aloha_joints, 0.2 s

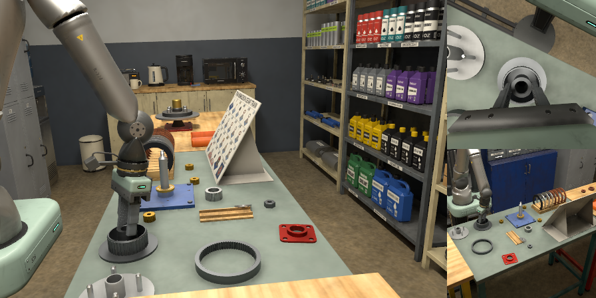R joints -13 16 -4 139 -5 36 -17, 328 29 874, -17 -10 -98, -50 86 0, 42. Torso joints 498. Base. Camera 474 -727 1247, 10 96 -26, 99 -11 -3
[-0.222, 0.282, -0.072, 2.419, -0.090, 0.628, -0.300, 0.38, 0.498, 0.000, 0.000, 0.000]

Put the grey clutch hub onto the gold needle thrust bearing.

[-0.223, 0.282, -0.072, 2.419, -0.091, 0.628, -0.299, 0.30, 0.498, 0.000, 0.000, 0.000]
